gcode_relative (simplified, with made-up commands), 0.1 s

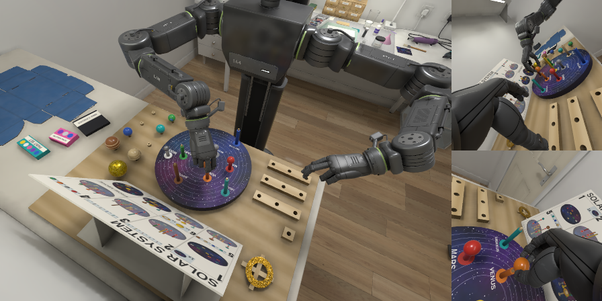R 533 41 962, 0 0 -100, 70 71 0, 20, tips 13 23 105, 19 56 106, 4 55 105, -9 34 55, -18 33 50. L 456 337 1010, 14 -29 -95, -42 85 -33, 74, tips 13 4 104, 20 -82 105, 5 -83 105, -9 -34 56, -18 -33 49. Base. Camera 847 221 1488, -57 -23 -79, -45 89 6

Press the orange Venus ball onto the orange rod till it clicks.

T1 G91 G1 X0.0 Y0.2 Z-3.0 A0.0 B0.0 C0.0 S5.3
T2 G91 G1 X0.0 Y0.0 Z0.0 A0.0 B0.0 C0.0 S74.0
